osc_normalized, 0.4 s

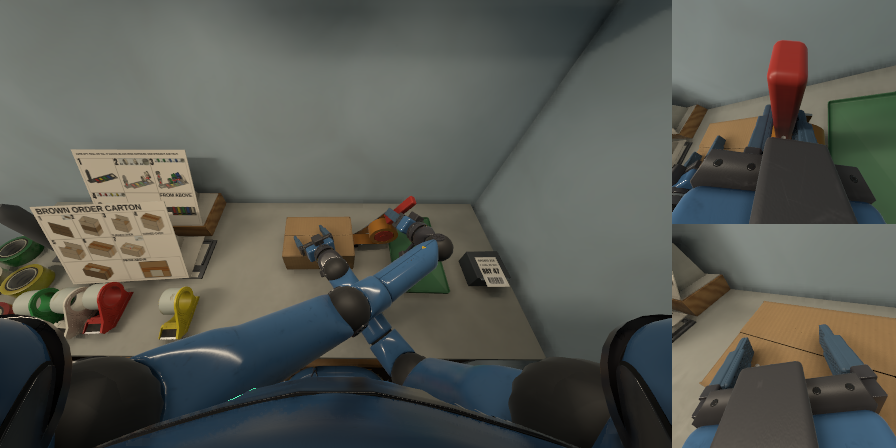R 593 100 121, 82 46 -34, 49 -87 0, 94. L 621 -205 204, 86 34 -39, 4 -79 -61, 30. Base. Head 0 52. Camera 103 -2 814, 62 0 -79, 0 -100 0

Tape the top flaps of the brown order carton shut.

[0.000, 0.000, 0.000, 0.000, 0.000, 0.000, -1.00, 0.001, 0.010, 0.117, 0.000, 0.000, 0.000, 1.00, 0.000, 0.000, 0.000, 0.000, 0.000]
